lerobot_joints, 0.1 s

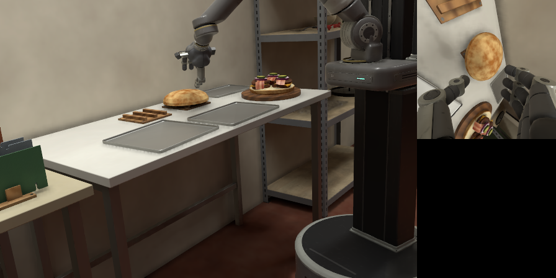R joints 25 34 -14 100 -68 49 96, 468 -521 1006, -16 -69 -71, -16 -69 71, 72, tips 0 -49 176, 30 46 178, 0 46 178, -30 46 178. Torso joints 753. Base. Camera 1383 1096 1252, -49 -83 -28, -85 53 -8
{"j1.pos": 25.3, "j2.pos": 34.1, "j3.pos": -14.0, "j4.pos": 99.6, "j5.pos": -67.8, "j6.pos": 48.7, "j7.pos": 95.5, "grip.pos": 47, "thumb_x.pos": 0.0, "thumb_y.pos": -48.9, "thumb_z.pos": 176.2, "index_x.pos": 30.3, "index_y.pos": 46.2, "index_z.pos": 178.1, "middle_x.pos": 0.0, "middle_y.pos": 46.2, "middle_z.pos": 177.9, "ring_x.pos": -30.3, "ring_y.pos": 46.2, "ring_z.pos": 177.8, "t1.pos": 753.3, "forward.pos": 0.0, "left.pos": 0.0, "turn_left.pos": 0.0}

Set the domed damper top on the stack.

{"j1.pos": 25.9, "j2.pos": 35.5, "j3.pos": -14.3, "j4.pos": 99.9, "j5.pos": -68.6, "j6.pos": 45.7, "j7.pos": 97.2, "grip.pos": 47, "thumb_x.pos": 0.0, "thumb_y.pos": -49.4, "thumb_z.pos": 176.0, "index_x.pos": 30.3, "index_y.pos": 46.5, "index_z.pos": 178.2, "middle_x.pos": 0.0, "middle_y.pos": 46.5, "middle_z.pos": 177.9, "ring_x.pos": -30.3, "ring_y.pos": 46.5, "ring_z.pos": 177.9, "t1.pos": 753.3, "forward.pos": 0.0, "left.pos": 0.0, "turn_left.pos": 0.0}
